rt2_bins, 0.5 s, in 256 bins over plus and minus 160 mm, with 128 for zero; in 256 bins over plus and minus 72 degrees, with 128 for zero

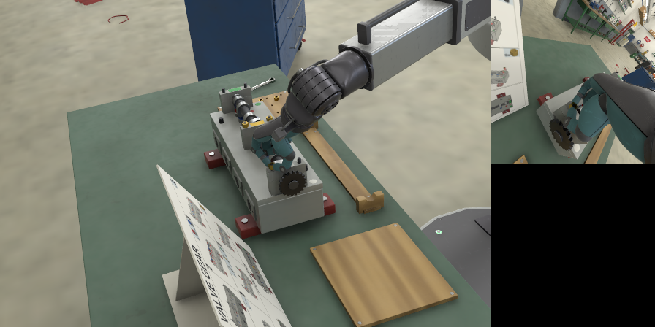R 763 184 146, 1 1 -100, 45 -89 0, 0, tips 18 36 104, 19 59 105, 7 32 71, -8 28 65, -17 31 57. Base. Camera 1052 1185 850, -19 -81 -55, -95 30 -12

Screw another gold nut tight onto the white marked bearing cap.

0 128 130 128 128 128 55 255 128 128 128 128 128 128 128 128 128 128 129 127 128 128 128 128 128 128
